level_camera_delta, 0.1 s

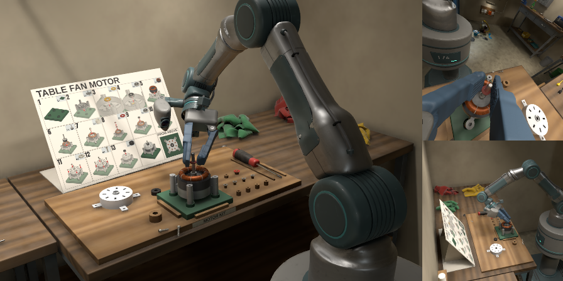R -62 445 1064, -8 57 -82, -99 -12 1, 16. Base. Camera 579, -1 35 94, 100 2 0

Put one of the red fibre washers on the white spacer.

R500502500500500500497 B500500500
